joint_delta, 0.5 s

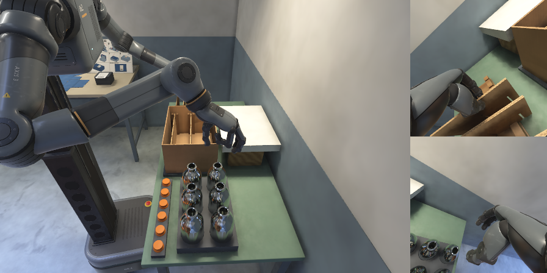R joints -12 56 -1 128 25 -77 55, 478 -403 446, -1 0 -100, 90 -44 0, 62, tips 17 8 123, 27 86 125, 6 86 124, -13 40 67. L joints 14 46 -35 65 56 -24 -3, 557 426 155, 0 0 -100, -99 16 0, 0, tips 17 -36 124, 24 -53 125, 6 -53 125, -13 -40 67. Torso joints 913. Base. Camera 333 -850 832, 17 77 -61, 98 -21 1

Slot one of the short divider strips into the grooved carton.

R501500499499500500500500t500500500i500500500m500500500r500500500 L424626589744451377630499t504469486i499512494m500515492r500500495 B500500500
